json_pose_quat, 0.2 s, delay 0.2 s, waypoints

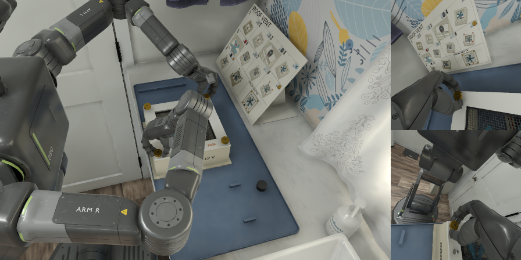R 324 47 111, 0 0 -100, -93 38 0, 18, tips 15 31 124, 24 64 125, 6 65 125, -10 40 65, -21 39 59. L 501 285 112, 0 0 -100, -77 -64 0, 20, tips 15 -30 125, 24 -65 125, 6 -66 126, -10 -40 66, -22 -39 60. Base. Camera 354 -525 822, 9 67 -74, 99 -12 2
{"right": {"position": [0.324, 0.047, 0.111], "rotation": [0.001, -0.557, 0.830, -0.001], "gripper": 0.018, "thumb": [0.015, 0.031, 0.124], "index": [0.024, 0.064, 0.125], "middle": [0.006, 0.065, 0.125], "ring": [-0.010, 0.040, 0.065], "little": [-0.021, 0.039, 0.059]}, "left": {"position": [0.501, 0.285, 0.112], "rotation": [0.000, -0.906, 0.423, -0.002], "gripper": 0.020, "thumb": [0.015, -0.030, 0.125], "index": [0.024, -0.065, 0.125], "middle": [0.006, -0.066, 0.126], "ring": [-0.010, -0.040, 0.066], "little": [-0.022, -0.039, 0.060]}, "base": [0.000, 0.000, 0.000]}

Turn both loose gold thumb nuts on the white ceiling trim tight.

{"right": {"position": [0.324, 0.048, 0.112], "rotation": [-0.001, -0.557, 0.830, 0.001], "gripper": 0.001, "thumb": [0.017, 0.050, 0.117], "index": [0.023, 0.053, 0.122], "middle": [0.006, 0.053, 0.121], "ring": [-0.010, 0.040, 0.063], "little": [-0.021, 0.039, 0.057]}, "left": {"gripper": 0.002, "thumb": [0.016, -0.043, 0.121], "index": [0.023, -0.054, 0.123], "middle": [0.006, -0.056, 0.123], "ring": [-0.010, -0.040, 0.063], "little": [-0.021, -0.039, 0.057]}, "base": [0.000, 0.000, -0.001]}
